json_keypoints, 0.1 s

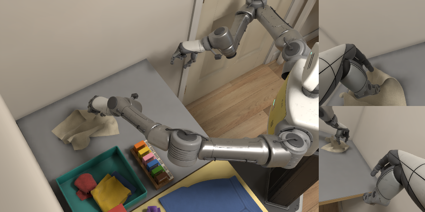R 572 -160 133, 30 25 -92, 92 16 34, 30, tips 13 19 134, 16 83 135, 7 47 80, -11 43 72. L 862 150 67, 32 -4 -95, -94 12 -32, 22, tips 14 -24 134, 17 -77 135, 6 -47 81, -11 -44 72. Base. Camera 452 919 1504, 9 -52 -85, -96 -26 6
{"right": {"points": [536.4, -189.6, 243.6, 549.1, -163.8, 124.4, 595.5, -155.7, 141.7], "thumb": [13.3, 18.6, 133.9], "index": [16.4, 83.1, 135.0], "middle": [6.7, 46.9, 80.5], "ring": [-10.6, 43.4, 71.9]}, "left": {"points": [823.3, 154.8, 180.4, 841.8, 152.2, 60.0, 881.3, 147.1, 73.5], "thumb": [14.2, -24.2, 134.1], "index": [16.8, -77.4, 135.2], "middle": [6.3, -47.4, 80.6], "ring": [-10.6, -43.5, 71.6]}, "base": [0.0, 0.0, 0.000]}

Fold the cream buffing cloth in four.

{"right": {"points": [536.5, -189.9, 243.5, 549.1, -164.0, 124.3, 595.5, -155.8, 141.6], "thumb": [13.6, 18.3, 133.7], "middle": [6.0, 46.9, 80.1], "ring": [-10.6, 43.3, 72.0]}, "left": {"points": [829.4, 156.5, 177.2, 851.6, 151.3, 57.5, 890.3, 143.5, 72.5], "thumb": [14.5, -23.9, 134.1], "index": [16.7, -77.6, 135.2], "middle": [6.2, -47.3, 80.6], "ring": [-10.7, -43.9, 71.1]}, "base": [0.0, 0.1, 0.000]}
